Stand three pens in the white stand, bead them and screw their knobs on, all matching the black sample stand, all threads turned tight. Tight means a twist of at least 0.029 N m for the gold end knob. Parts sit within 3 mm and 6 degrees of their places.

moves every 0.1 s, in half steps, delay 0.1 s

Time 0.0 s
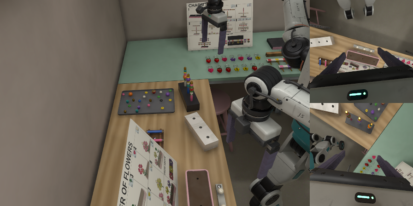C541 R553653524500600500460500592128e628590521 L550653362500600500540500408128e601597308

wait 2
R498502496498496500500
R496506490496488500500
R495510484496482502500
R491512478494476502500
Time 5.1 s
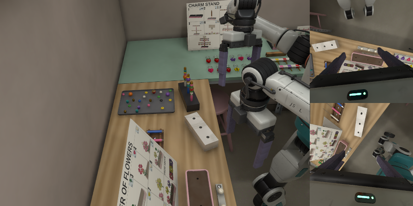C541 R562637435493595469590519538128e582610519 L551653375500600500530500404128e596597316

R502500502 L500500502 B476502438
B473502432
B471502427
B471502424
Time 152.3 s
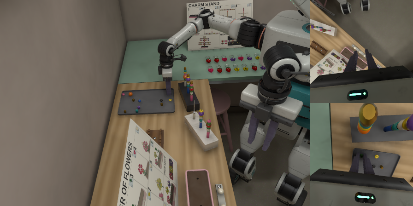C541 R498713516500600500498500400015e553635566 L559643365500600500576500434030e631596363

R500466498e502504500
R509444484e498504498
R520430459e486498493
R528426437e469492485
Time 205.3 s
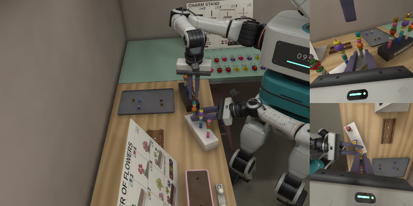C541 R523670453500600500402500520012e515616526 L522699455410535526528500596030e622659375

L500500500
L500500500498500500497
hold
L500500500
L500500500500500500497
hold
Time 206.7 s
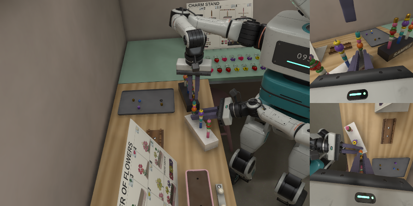C541 R523670453500600500402500520012e515616526 L522699455410535527528500596013e622659375

L500500500500500500497
hold
L500502500500500500497
hold
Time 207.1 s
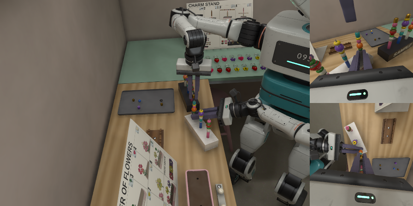C541 R523670453500600500402500520012e515616526 L522699455410535527528500596011e622659375

hold
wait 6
R504510506
R508520510
R506524506
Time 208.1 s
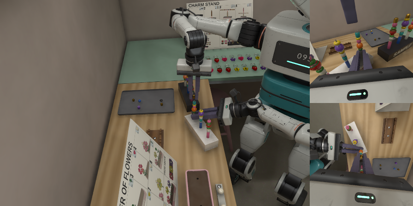C541 R524672454500600500402500520012e515616527 L522699455410535527528500596011e622659375

R502520502
R500516500
R500514500
R500510500
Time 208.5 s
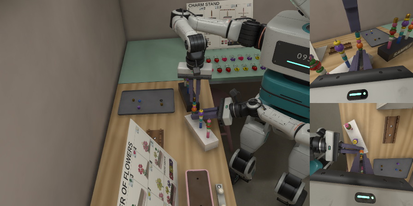C541 R525676454500600500402500520012e516618528 L522699455410535527528500596011e622659375

R500506500
hold
R500502500500506500500
R498502500500544500500e502490502
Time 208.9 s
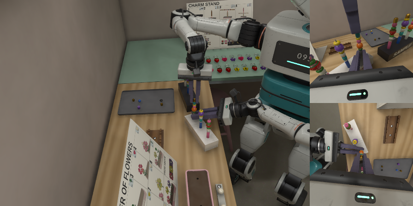C541 R525677454500600500402500522012e516618528 L522699456410535527528500596011e622659375

R498502500500584500500
R498502500500604500500
R498502502500606500500
R498502502500606500500
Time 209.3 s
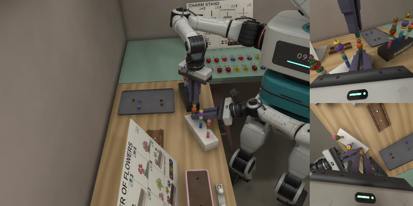C541 R524677454500600500433499574012e516617528 L522699455410535527528500596011e622659375

R498502502500606500500
R500502502498606500500
R500502502498606500500e504498508
R500502502500606498500
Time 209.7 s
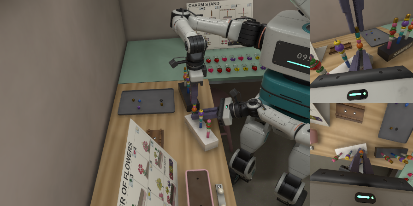C541 R524677455500600500517500599012e516617529 L522699455410535527528500596011e622659375

R500502502500606498500
R502502502500606500500
R502502502500606500500
R502502502500606500500e502496504
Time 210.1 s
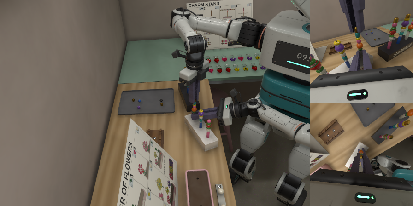C541 R524677455500600500583500556012e516617529 L522699455410535527528500596011e622659375

R502502500500606500500
R502502500500606500500
R502502500500606500500
R502502500500606500500
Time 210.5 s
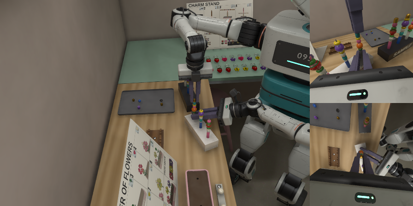C541 R525677455500600500599500489012e516617530 L522699455410535527528500596011e622659375

R502502500500606500500e502492502
R502502498500606500500
R500502498500604500500
R500502498500604500500
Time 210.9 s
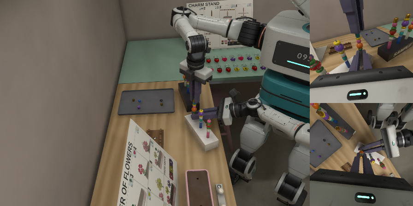C541 R525677455500600500553500415012e516616530 L522699455410535527528500596011e622659375

R500502498500606500500
R500502498500606500500
R498502498500606500500
R498502498500606500500e500494498
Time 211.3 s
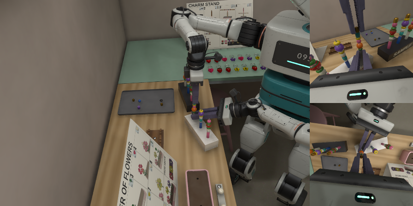C541 R525677455500600500475500403012e516616529 L522699456410535527528500596011e622659375

R498502498500606500500
R498502498500606500500
R498502498500598500500
R498502498500562500500
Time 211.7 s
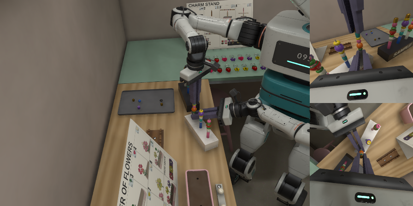C541 R525677454500600500414500449012e516616529 L522699456410535527528500596011e622659375

hold
hold
hold
R500502500500500500510
R500502500500500500509
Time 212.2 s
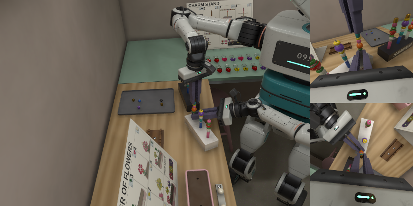C541 R525677454500600500409500458012e516616528 L522699456410535527528500596011e622659375

hold
hold
hold
hold
R498500502500474500500
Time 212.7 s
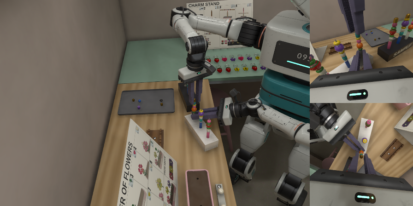C541 R525677454500600500409500458021e516616528 L522699456410535527528500596011e622659375

R498500504500430500500e504496508
R498500504500402500500
R498498502500394500500
R500500500500392500500
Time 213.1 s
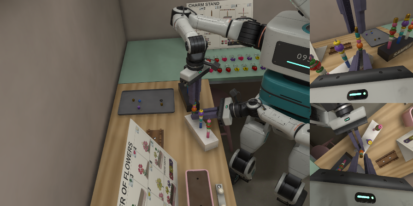C541 R525677455500600500445500417021e516616529 L522699456410535527528500596011e622659375

R500500498500392500500
R500500500500392500500
R498500500500392500500e500500502
R500502500500392500500
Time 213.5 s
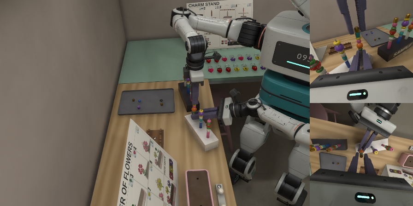C541 R525677455500600500523500403021e516616529 L522699455410535527528500596011e622659375

R500500500500392500500
R500500500500390500500
R500500500500392500500e502494504
R500500500500392500500
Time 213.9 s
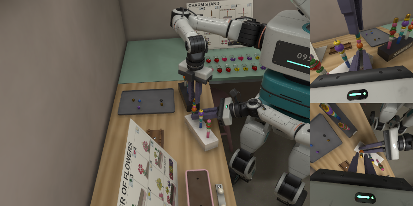C541 R525677455500600500587500451021e516616529 L522699455410535527528500596011e622659375

R500500500500392500500
R500500500500392498500
R498500500500392498500
R498500500500392500500
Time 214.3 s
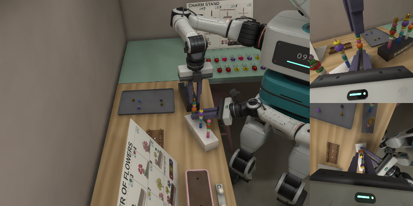C541 R525677455500600500595500531021e516617529 L522699455410535527528500596011e622659375

R500502500500392500500
R500500500500392500500e500498500
R500500500500392500500
R500500500500392500500
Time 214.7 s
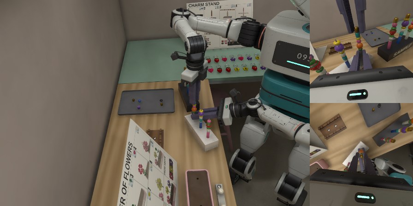C541 R525677455500600500542500591021e516617529 L522699455410535527528500596011e622659375

R500502500500392500500
R500500500500392500500e500498498
R500500500500392500500
R498500500500392500500
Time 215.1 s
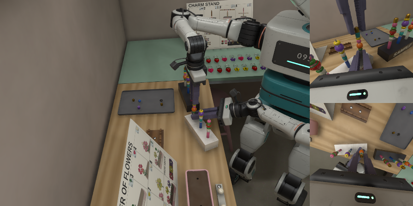C541 R525677455500600500472500596021e516617529 L522699455410535527528500596011e622659375

R498500502500392500500
R500500500500392500500
R500500500500392500500e500498500
R500500500500416500500
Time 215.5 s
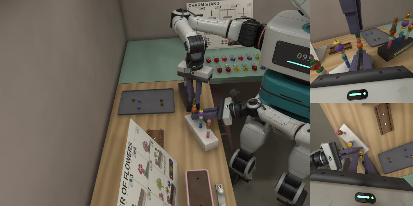C541 R525677455500600500406500535021e516618529 L522699455410535527528500596011e622659375

R500500500500460500500
R500502500500490500500
hold
hold
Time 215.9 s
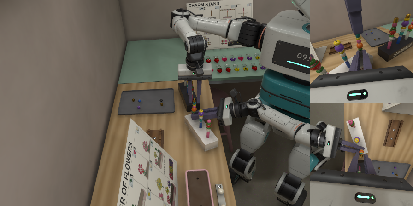C541 R525677455500600500400500507021e516618529 L522699455410535527528500596011e622659375

R500500500500500500479 L500502500500500500494
L500502500500500500494
L500502500498500500494
hold
hold
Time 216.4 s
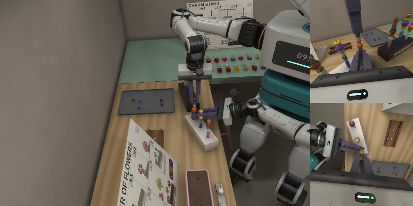C541 R525677455500600500400500507012e516618529 L522699455410535526528500596011e622659375

hold
R498500500500526500500
R498500500500568500500
R500500500500598502500
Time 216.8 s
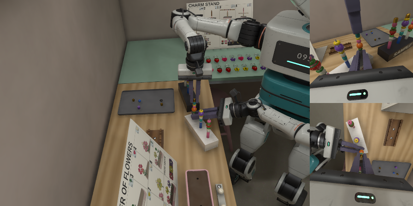C541 R525677455501600500402501522012e516618529 L522699455410535526528500596011e622659375

R500500500500606502500e502490500
R500500500500608500500
R498500500500608498500
R500500500500608500500
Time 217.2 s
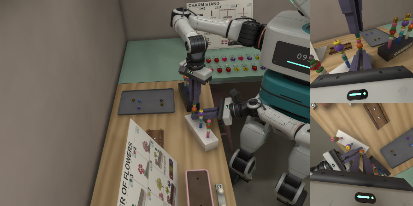C541 R525677455500600500440500580012e516617529 L522699455410535526528500596011e622659375

R500500500500608500500
R500500500500608500500 L500502498500500500500
R498500500500608500500
R500500500500608500500e500496498
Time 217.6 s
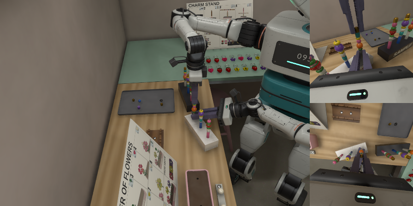C541 R525677455500600500518500598012e516617529 L522699455410535527528500596011e622659375

R500500500500608500500
R500500500500608500500
R500500500500608500500
R500500500500608500500e502492504
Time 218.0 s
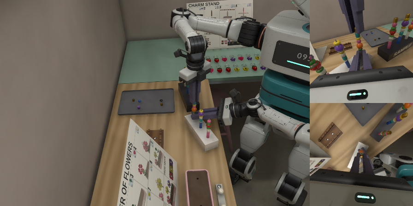C541 R525677455500600500589500545012e516617529 L522699455410535527528500596011e622659375

R500500500500608500500
R500500500500608500500
R500500500500608500500
R500500500500608500500
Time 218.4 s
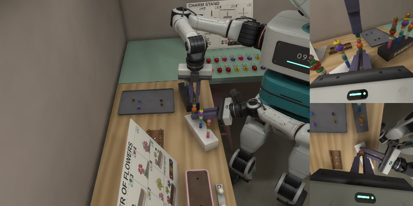C541 R525677455500600500597500475012e516616529 L522699455410535527529500596011e622659375

R500500500500608500500
R500500500500608500500e502492504
R500500500500608500500
R500500500500608500500
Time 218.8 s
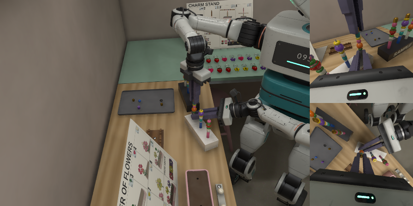C541 R525677455500600500547500412012e516616529 L522699455410535527529500596011e622659375

R500500500500608500500
R500500500500608500500
R500500500500608500500
R498500500500608500500
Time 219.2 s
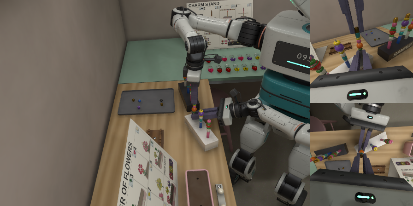C541 R525677455500600500458500409012e516616529 L522699455410535527529500596011e622659375

R498498500500608500500e502490500
R500498500500584500500
R500498498500540500500
hold
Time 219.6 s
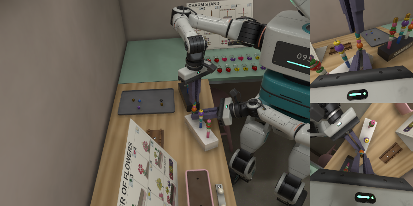C541 R525677455500600500410500456012e517615530 L522699455410535527529500596011e622659375

hold
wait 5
R500498500500500500510
R500498500500500500509
hold
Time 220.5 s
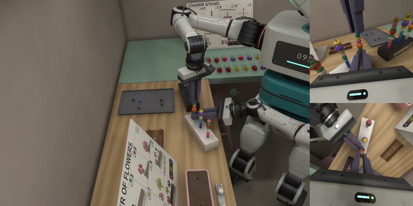C541 R525677455500600500410500456012e517615529 L522699455410535527528500596011e622659375

hold
R500498500
hold
R500500500500476500500
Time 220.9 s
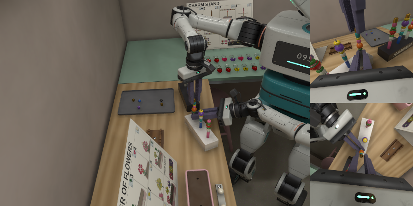C541 R525677455500600500410500456021e517615529 L522699455410535527528500596011e622659375

R500500500500432500500
R500502500500402500500
R498502500500394500500
R500500500500392500500
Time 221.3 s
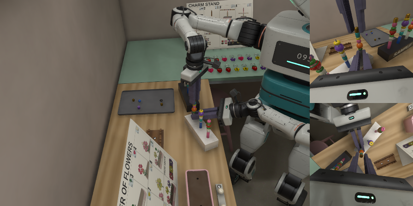C541 R525677455500600500445500416021e516615529 L522699455410535527528500596011e622659375

R500500500500392500500
R500500500500392500500e500498500
R500500500500392500500
R500500500498392500500
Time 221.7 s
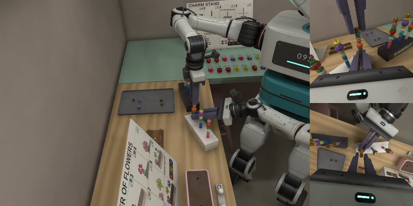C541 R525677455500600500534500406021e516616529 L522699455410535527528500596011e622659375

R500500500500392500500
R500500500500394500500
R500500500500394500500e502494504
R500500500500392500500
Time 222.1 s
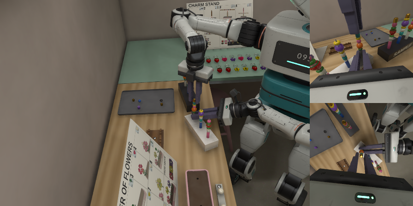C541 R525677455500600500592500460021e516616529 L522699455410535527528500596011e622659375

R500500500500392500500
R500502500500392500500
R500500500500392500500
R500500500500392500500
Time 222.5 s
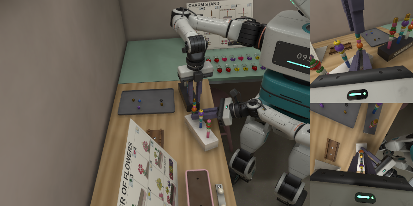C541 R525677455500600500592500540021e516617529 L522699455410535527528500596011e622659375

R498500500500392498500
R498500500500392500500e502494500
R500500500500392500500
R500500500500392500500
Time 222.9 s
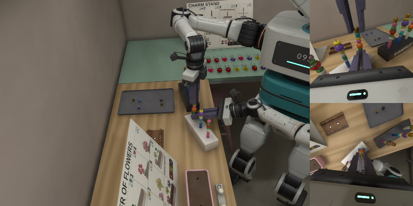C541 R525677455500600500533500595021e516617529 L522699455410535527528500596011e622659375

R500500500502394500500
R500500500500394500500
R500500500500392500500
R500500500500392500500
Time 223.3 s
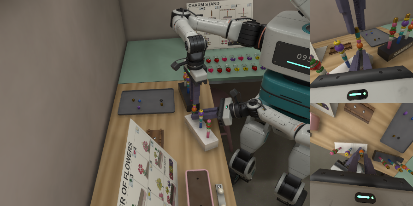C541 R525677455500600500454500589021e516618529 L522699455410535527528500596011e622659375

R500500500500392500500e500496498
R500500500500392500500
R500500500500392500500
R500502500500418500500
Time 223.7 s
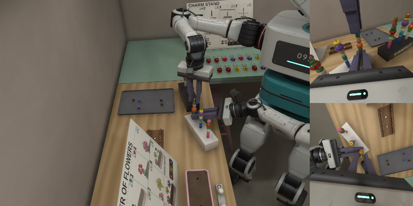C541 R525677455500600500407500536021e516617529 L522699455410535527528500596011e622659375

R498502500500460500500
R498500500
hold
hold
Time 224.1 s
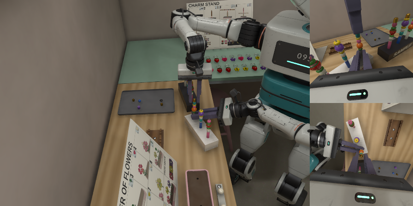C541 R525677455500600500400500509021e516618529 L522699455410535527528500596011e622659375

hold
hold
R500502500
hold
hold
hold
R500500500500500500479
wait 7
